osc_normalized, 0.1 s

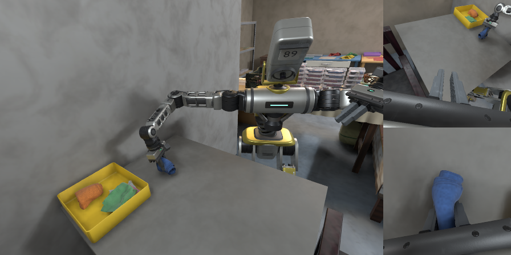R 288 -535 43, -7 22 -97, 99 -12 -10, 22. L 355 142 348, 29 -71 -64, -92 -38 0, 14. Base. Camera 982 -187 637, -86 -23 -45, -22 97 -8

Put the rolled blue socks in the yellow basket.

[0.004, -0.001, 0.027, -0.007, -0.004, 0.001, 0.64, 0.000, 0.000, 0.000, 0.000, 0.000, 0.000, 0.75, 0.000, 0.000, 0.000]
